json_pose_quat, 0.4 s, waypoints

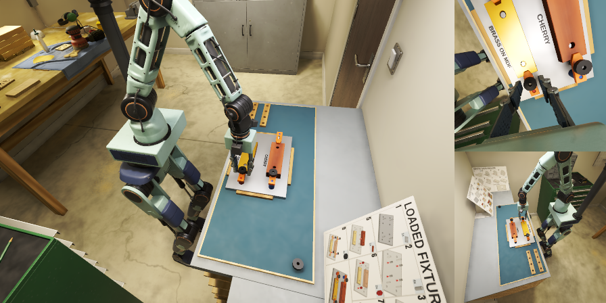R 401 -36 78, 0 1 -100, 99 -10 0, 43. Base. Camera 549 -608 786, -23 66 -72, 96 25 -8
{"arm": {"position": [0.401, -0.036, 0.078], "rotation": [0.002, -0.743, -0.669, -0.003], "gripper": 0.043}, "base": [0.000, 0.000, 0.000]}

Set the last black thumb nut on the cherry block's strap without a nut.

{"arm": {"position": [0.401, -0.036, 0.087], "rotation": [0.002, -0.743, -0.670, -0.003]}}
